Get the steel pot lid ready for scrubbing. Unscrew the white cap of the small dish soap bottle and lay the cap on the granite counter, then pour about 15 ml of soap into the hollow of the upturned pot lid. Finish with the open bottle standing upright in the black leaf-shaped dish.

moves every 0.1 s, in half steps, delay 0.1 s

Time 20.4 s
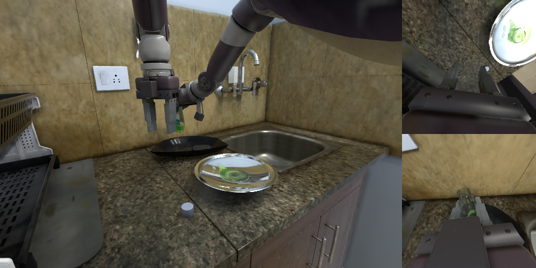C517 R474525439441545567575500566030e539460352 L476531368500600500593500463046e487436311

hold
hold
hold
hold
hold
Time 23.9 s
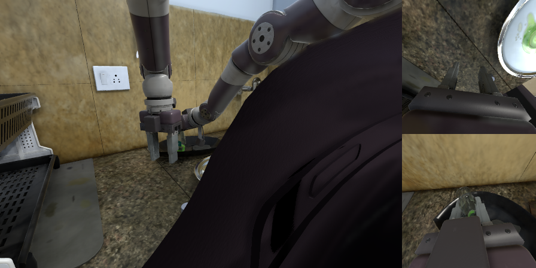C517 R474548439441545567575500566030e539482352 L476551368500600500593500463046e487456311

hold
hold
hold
R500498496500500500533
hold
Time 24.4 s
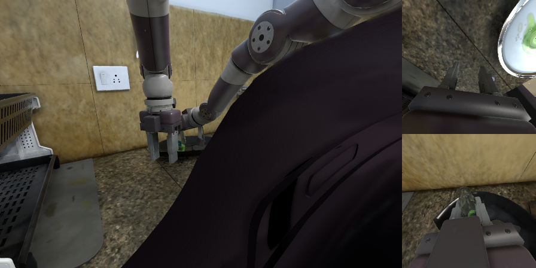C517 R475548439441545567575500566036e540481352 L476551368500600500593500463046e487456311

hold
hold
R506492493
R512484483
R523478469
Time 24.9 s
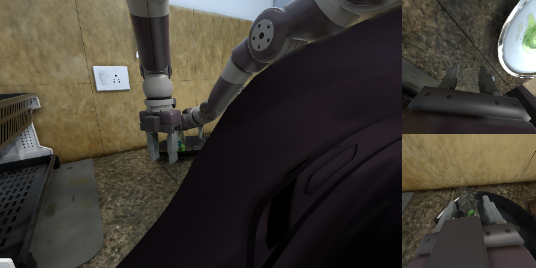C517 R475547438441545567575500566063e540481352 L476551368500600500593500463046e487456311

R536474455
R546476446
R549480444
R543486449
R530490464
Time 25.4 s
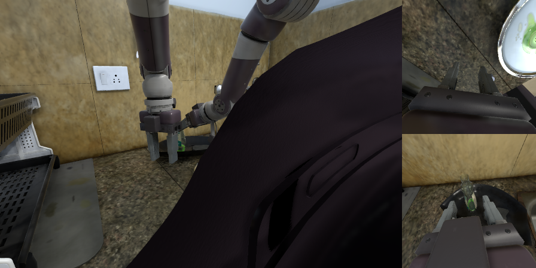C517 R487541425441545567575500566063e543460350 L476551368500600500593500463046e487456311

R517494479
R507498490
hold
hold
hold
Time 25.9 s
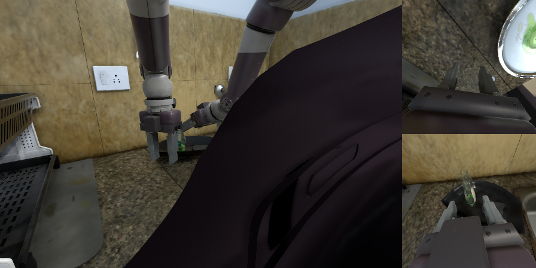C517 R490541422441546567575500566063e544458350 L476551368500600500593500463046e487456311

R500496496
hold
hold
hold
hold
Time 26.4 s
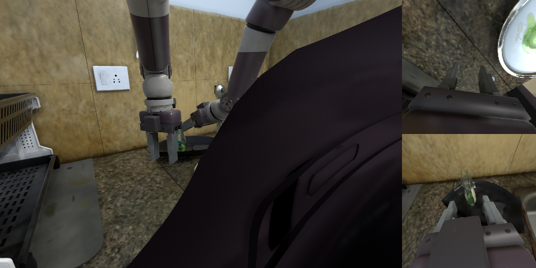C517 R490540422441546567575500566063e544457350 L476551368500600500593500463046e487456311

hold
hold
hold
hold
hold
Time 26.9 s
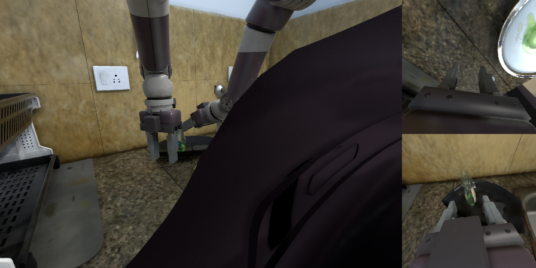C517 R490540422441546567575500566063e544457350 L476551368500600500593500463046e487456311

hold
hold
hold
hold
hold
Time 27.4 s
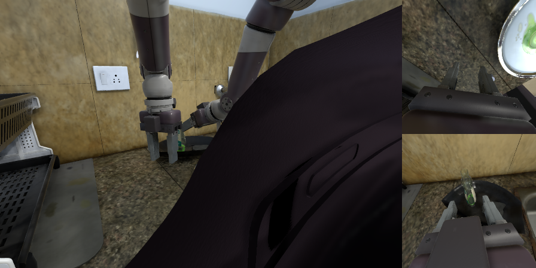C517 R490540422441546567575500566063e544457350 L476551368500600500593500463046e487456311

hold
hold
hold
hold
hold
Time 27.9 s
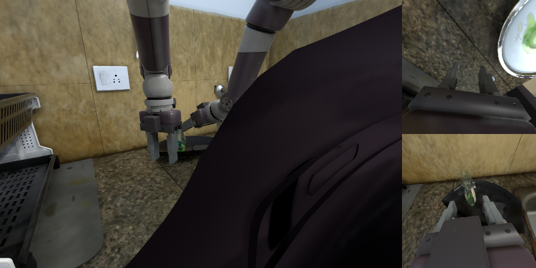C517 R490540422441546567575500566063e544457350 L476551368500600500593500463046e487456311

hold
hold
hold
hold
hold
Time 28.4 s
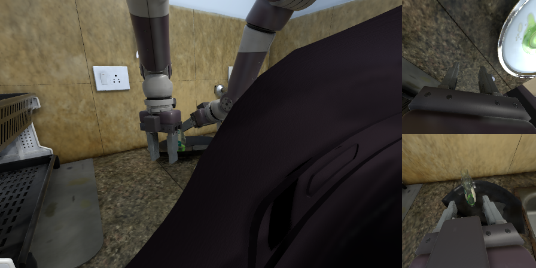C517 R490540422441546567575500566063e544457350 L476551368500600500593500463046e487456311

done
